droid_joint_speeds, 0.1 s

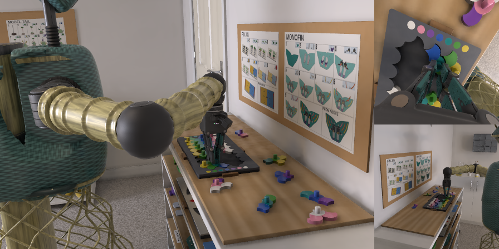R joints 95 63 88 130 -87 -91 -31, 556 -245 51, -1 -1 -100, -99 -14 1, 12. Torso joints 529. Base. Camera 329 -1420 479, 12 96 -26, 99 -13 -5

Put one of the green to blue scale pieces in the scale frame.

[0.00, -0.01, 0.00, 0.00, 0.00, 0.01, 0.01, 0.80, 0.000, 0.000, 0.000, 0.00]
